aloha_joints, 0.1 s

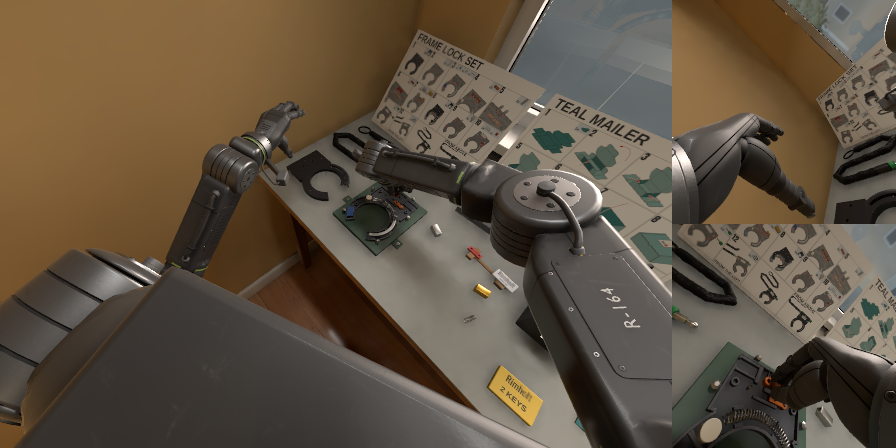R joints 82 -10 -114 56 57 -80 115, 593 57 837, 5 -3 -100, 81 -59 6, 4, tips 12 29 105, 21 45 106, 6 47 105, -9 36 47, -18 35 43. L joints -4 29 11 131 18 -47 15, 521 313 997, 70 0 -71, -71 -1 -70, 81, tips 13 10 103, 18 -89 104, 3 -90 105, -11 -90 102, -24 -88 86. Torso joints 709. Base. Camera 117 31 1365, 49 22 -84, 40 -91 0
[-0.068, 0.499, 0.199, 2.289, 0.319, -0.814, 0.265, 1.00, 0.013, 0.010, 0.103, 0.018, -0.089, 0.104, 0.003, -0.090, 0.105, -0.011, -0.090, 0.102, -0.024, -0.088, 0.086, 1.440, -0.181, -1.988, 0.979, 0.988, -1.404, 2.000, 0.05, 0.012, 0.029, 0.105, 0.021, 0.045, 0.106, 0.006, 0.047, 0.105, -0.009, 0.036, 0.047, -0.018, 0.035, 0.043, 0.709, 0.000, 0.000, 0.000]

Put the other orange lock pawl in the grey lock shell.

[-0.069, 0.498, 0.198, 2.287, 0.319, -0.810, 0.264, 1.00, 0.013, 0.010, 0.103, 0.018, -0.089, 0.104, 0.003, -0.090, 0.105, -0.011, -0.090, 0.102, -0.024, -0.088, 0.086, 1.370, -0.257, -1.941, 0.827, 0.938, -1.407, 1.949, 0.00, 0.015, 0.041, 0.101, 0.018, 0.037, 0.104, 0.005, 0.041, 0.102, -0.009, 0.036, 0.046, -0.018, 0.034, 0.043, 0.710, 0.000, 0.000, 0.000]
